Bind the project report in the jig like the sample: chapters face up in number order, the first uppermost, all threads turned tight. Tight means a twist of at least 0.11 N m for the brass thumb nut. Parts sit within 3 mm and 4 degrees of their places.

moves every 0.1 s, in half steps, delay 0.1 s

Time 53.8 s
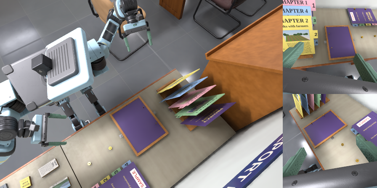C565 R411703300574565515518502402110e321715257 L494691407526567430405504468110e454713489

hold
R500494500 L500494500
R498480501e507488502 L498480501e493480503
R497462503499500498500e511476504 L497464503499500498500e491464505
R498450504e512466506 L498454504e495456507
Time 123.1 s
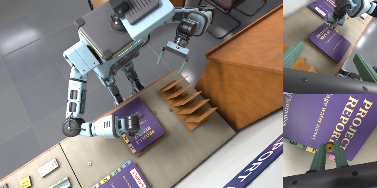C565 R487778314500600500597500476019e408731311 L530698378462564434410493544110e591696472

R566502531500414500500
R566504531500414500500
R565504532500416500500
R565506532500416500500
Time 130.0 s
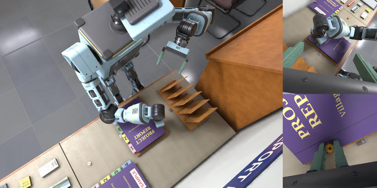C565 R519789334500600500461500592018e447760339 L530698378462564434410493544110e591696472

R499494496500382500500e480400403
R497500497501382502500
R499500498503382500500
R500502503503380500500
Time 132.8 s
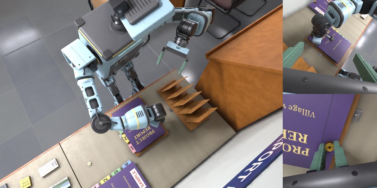C565 R519789334500600500553500585018e445720311 L530698378462564434410493544110e591696472

R500500500500618500497
R501500502500618500500
R501500502502618499500
R501500502502618499500
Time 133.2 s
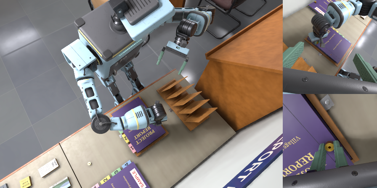C565 R518789333499600500599501512018e445723312 L530698378462564434410493544110e591696472

R501500502500618500500
R504500502500618500500
R504500502499618498500
R503500500499618498500
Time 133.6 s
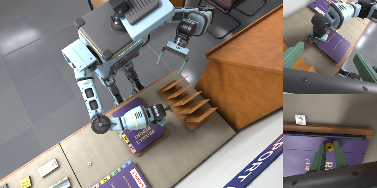C565 R518789334499600500572501431018e444727313 L530698378462564434410493544110e591696472

R503500500499618498500
R504500499499614498500
R504500499500586497500
R503500497499556498500
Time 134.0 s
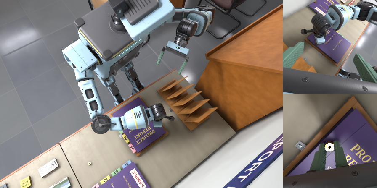C565 R518789334499600500496500400018e444731315 L530698379462564434410493544110e591696472

R503500497499542498500
R503500497499540498500
R503500497499540498500
R503500497500544500500
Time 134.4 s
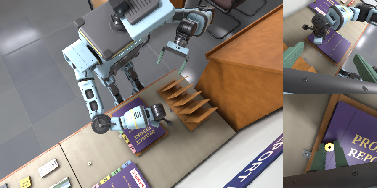C565 R518789334500600500464500407018e443733316 L530698379462564434410493544110e591696472

R502500496500572500500
R502500496499602498500
R502500496497616500500
R502500496497618500500
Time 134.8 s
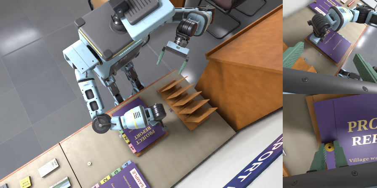C565 R519789334500600501417500444018e443736317 L531698379462564434410493544110e591696472

R499502496497618500500
R499502496500614500500
R498502494500586500500
R498502494498556501500
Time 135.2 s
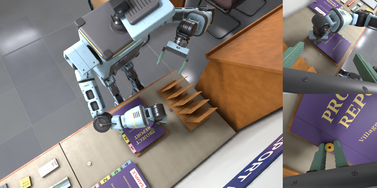C565 R519788334500600501403500524018e443742320 L531698379462564434410493544110e591696472

R496502495498542501500
R496502495498540501500
R496502495498540501500
R496502495498544501500
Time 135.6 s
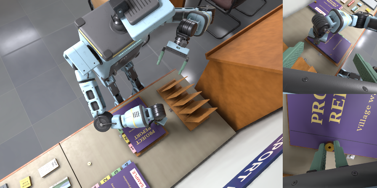C565 R519788334500600501416500554018e443744322 L531698379462564434410493544110e591696472

R496502495498572501500
R495502497498594501500
R495502497498566501500
R496502498500524503500
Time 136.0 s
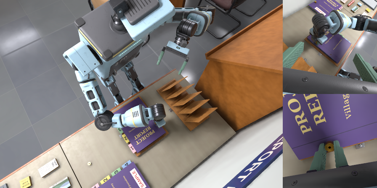C565 R519788334501600500456500590018e443748325 L531698379462564434410493544110e591696472

hold
R496502498500500500500
hold
hold
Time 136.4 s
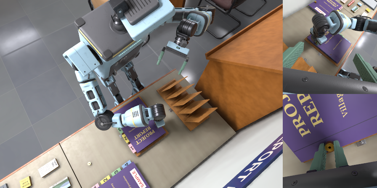C565 R519788334501600500460500592018e443749326 L531698379462564434410493544110e591696472

R500500500500500500500
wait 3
R497500500500448503511
R496500498500398503500
R496500498500382500500
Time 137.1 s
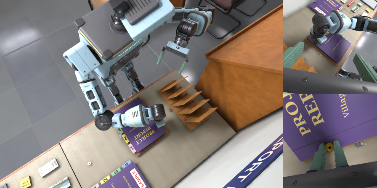C565 R519788334500600500447500585019e443748325 L530698378462564434410493544110e591696472

R499500498500382500500
R500500500500380500500
R502500499500380500500
R500500500500380500500
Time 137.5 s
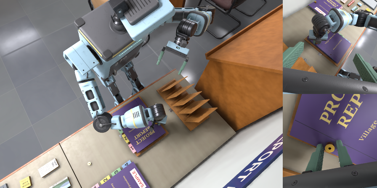C565 R519789334500600500401500512029e443741320 L530698378462564434410493544110e591696472

R501500502500380500500
R500498500500380500500
R500498500501382502500
R500500500501382502500
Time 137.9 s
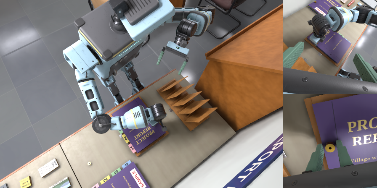C565 R519789334500600499429500430029e443736317 L530698378462564434410493544110e591696472

R502500499502380499500
R500500500502380499500
R501500502500380500500
R500500500500380500500
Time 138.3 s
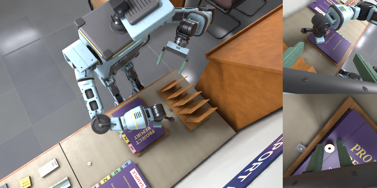C565 R519789334500600500510500401029e444731315 L530698378462564434410493544110e591696472

R500500500500382500500
R500500500500382500500
R500498500500380500500
R500498500501380502500
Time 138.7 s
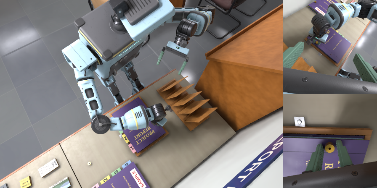C565 R519789334500600500584500446029e444726313 L530698378462564434410493544110e591696472

R500500500500380500500
R501500502500380500500
R500500500500382500500
R502500499500382500500
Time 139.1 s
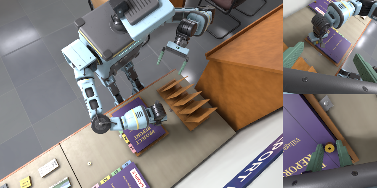C565 R519789334500600500595500532029e445723312 L530698378462564434410493544110e591696472

R500500500500380500500
R500500500500380500500
R500500500500396500487
R500500500500478500500
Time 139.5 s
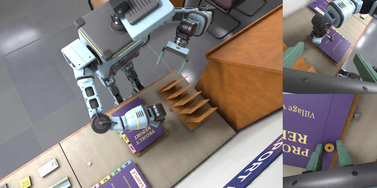C565 R519789334500600500534500594029e446719311 L530698378462564434410493544110e591696472

R500500500500566500500
R500500500501608502500
R498500501501616502500
R500500503500616500497
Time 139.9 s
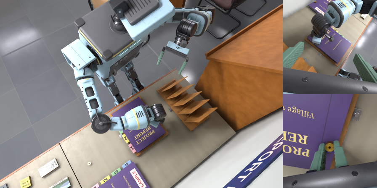C565 R519789333500600500556500583018e445720311 L530698378462564434410493544110e591696472

R500500503500614500500
R500500503500614500500
R501500502500616500500
R501500502500616500500e498510504
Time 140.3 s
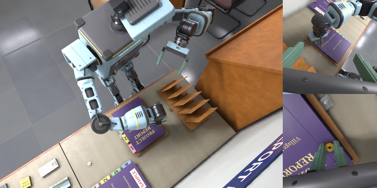C565 R518789333500600500599500511018e445724312 L530698378462564434410493544110e591696472

R501500502500614500500
R503500503499614498500
R503500503499616498500
R503500500502616499500
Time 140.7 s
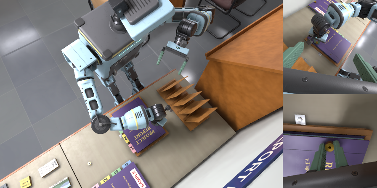C565 R518789333499600500573500431018e444727313 L530698378462564434410493544110e591696472

R503500500502616499500
R503500500499616498500
R503500500499610498500
R503500500499582498500
